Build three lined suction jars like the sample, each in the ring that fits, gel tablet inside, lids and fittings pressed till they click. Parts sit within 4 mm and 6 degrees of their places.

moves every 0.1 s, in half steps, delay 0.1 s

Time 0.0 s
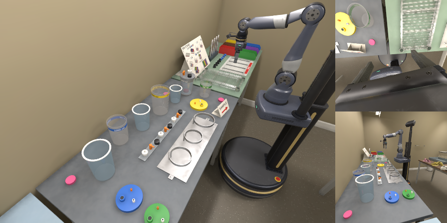C539 R628626560501600500530500595110e694543516

hold
R500494500
R500480500e500482500
R502464500e500464500
R502456500e500454500
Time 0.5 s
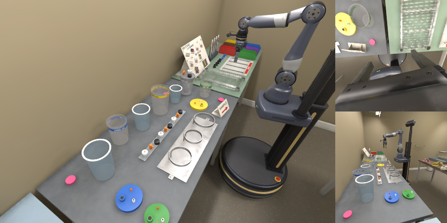C539 R627623560501600500530500595110e694541516

R502462500e498456502
R500474500e498470502
hold
hold
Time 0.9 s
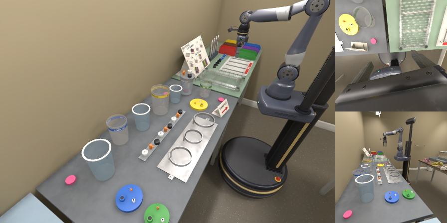C539 R627616560501600500530500595110e694532516

hold
B499505498
B498515493
B496527488
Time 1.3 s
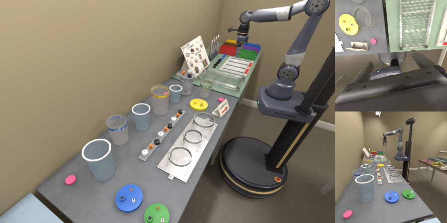C539 R628616560501600500531500595110e694533515

B495539483
B493549479
B492556476
B492560474
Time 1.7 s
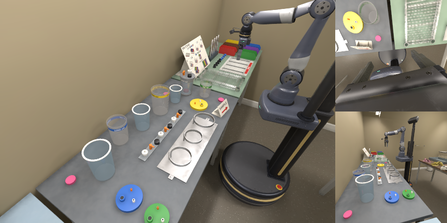C539 R627616546501600500536500593110e692533501

B492563472
B492563472
B492561474
B493555476
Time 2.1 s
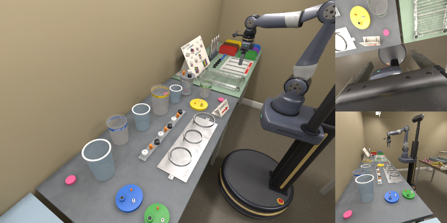C539 R625616526501600500544500590110e686533476

B494547479
B495537484
B496525489
B498513494
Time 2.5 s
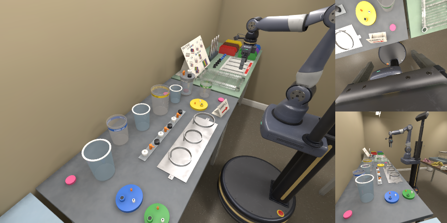C539 R622616512501600500549500587110e680533457

R503500505 B503506498
B514507500
B527514500
B538521500
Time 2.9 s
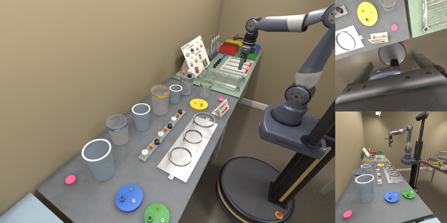C539 R619616511501600500549500587110e676533454

B546525500
B550527500
B551528499
B549527499
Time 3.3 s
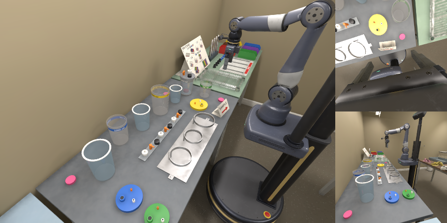C539 R595616511501600500549500587110e655533454

B542523500
B532517500
B520511500
hold
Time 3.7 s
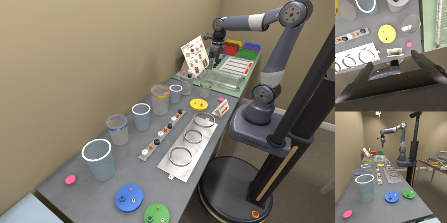C539 R576616512501600500549500587110e634533455

hold
hold
hold
hold
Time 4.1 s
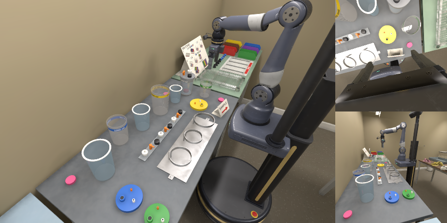C539 R576616512501600500549500587110e632533455

hold
hold
R506502521500500500489
R510512546500500502471
R514538569498500502500
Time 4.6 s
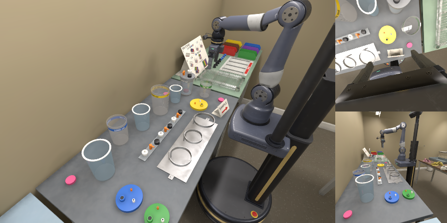C539 R576616513501600500549500587106e631533455

R518564582498500502467
R521582589
R521586589500502502467
R519588589
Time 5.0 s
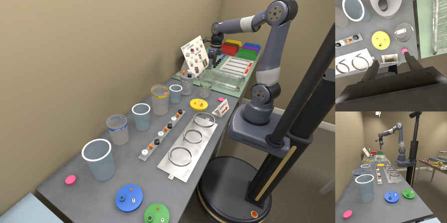C539 R579628530500600498549502587070e623535468

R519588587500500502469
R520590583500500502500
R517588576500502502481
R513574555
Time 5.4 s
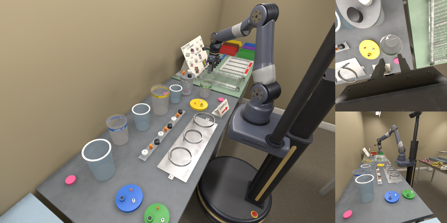C539 R584648548498600496550505587034e616542488

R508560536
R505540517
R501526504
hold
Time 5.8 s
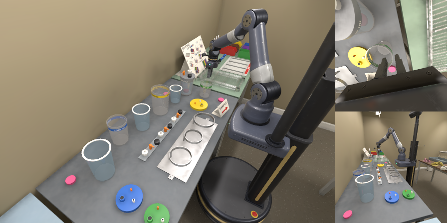C539 R585661557498600496551505586024e613549500

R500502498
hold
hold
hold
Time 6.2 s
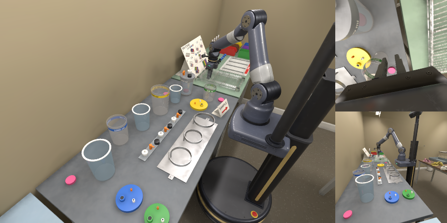C539 R585663557498600496551505586024e613549500

R510482477
R518468454
R522478445
R521500449
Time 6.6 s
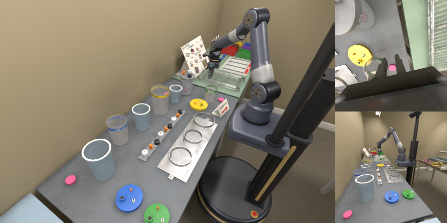C539 R587659552497600496551504586024e615546496

R514516468
R504518489
R500514498
hold
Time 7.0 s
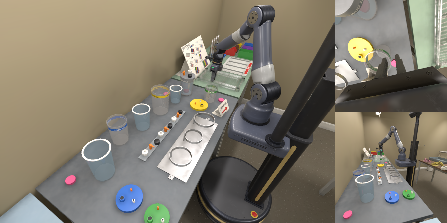C539 R590661545497600496550504586024e617544492

hold
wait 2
R509488481
R516482466
R513494474
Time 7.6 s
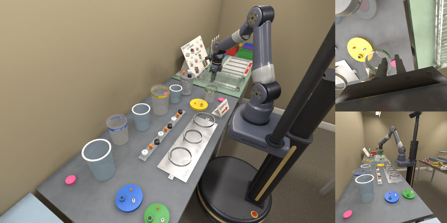C539 R591661544498600496550505586024e617543491

R504512490
R500512500
R500504500
hold
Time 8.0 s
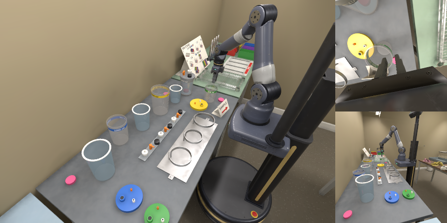C539 R592662541498600496550505586024e618542489

hold
R500530500498500500500
R500556500
R500556500
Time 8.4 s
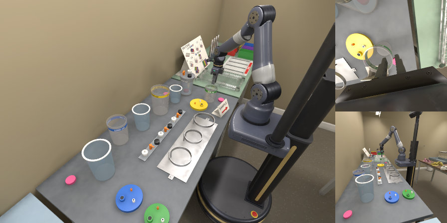C539 R592666541498600495550505586024e617543491

R500540500
R500522498
hold
hold
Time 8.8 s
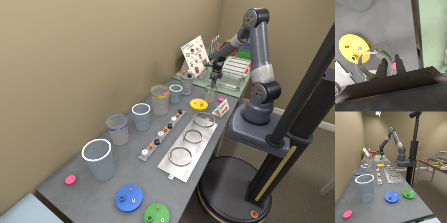C539 R592674541498600495550505586024e614547497

R500498500500500500476
hold
hold
hold
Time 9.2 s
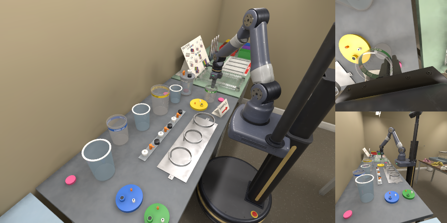C539 R592673541498600495550505586005e614547497

hold
hold
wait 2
R500464500
R500428498
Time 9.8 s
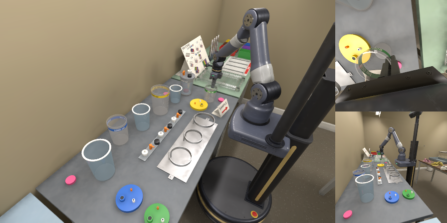C539 R592673541498600495551505586004e614547497

R496404487
R491398470
R476410437
R466432407
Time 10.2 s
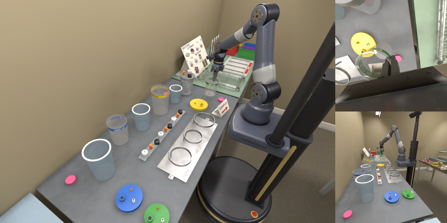C539 R591655538498600495551505586004e619540484

R456456389
R454472380
R453482376
R453490376
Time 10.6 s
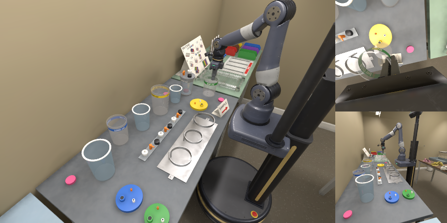C539 R582644515498600496551504586004e624534465

R453494376
R453496376
R453498376
R453498376
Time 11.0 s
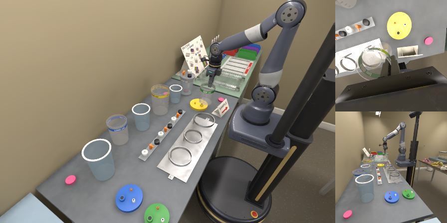C539 R572642489499600497551504586004e629533455

R451496374
R451496374
R453498374
R451502374
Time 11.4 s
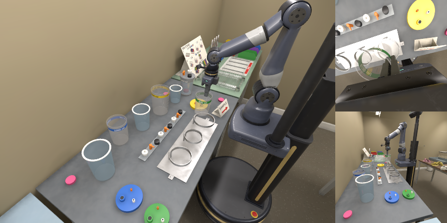C539 R562642462499600497551503586004e629533453

R453508376
R455518385
R467532419
R480542452
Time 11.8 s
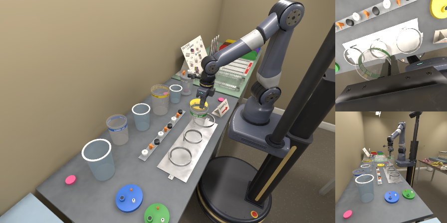C539 R552643437498600497550503586004e619534449

R493538481
R499528496
hold
hold
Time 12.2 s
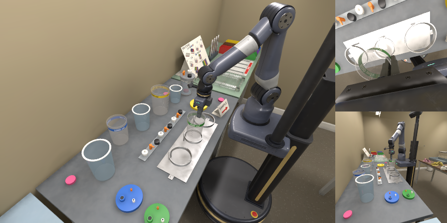C539 R549651430498600496551504586004e611536446

R502498500
hold
R502502502
R501510504
R503524507498498500500
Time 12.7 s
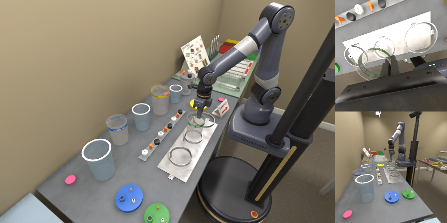C539 R549652430498600496550504586004e611536446

R503548507
R501568504
R502572502
R502560500
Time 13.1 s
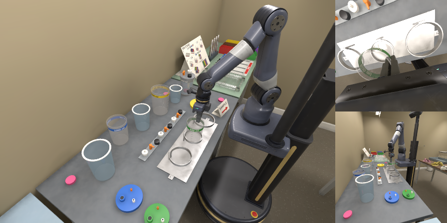C539 R549662431499600496550504587004e603538445

R502540500
R502520500500502502514
R502506502
R502500502500500500500
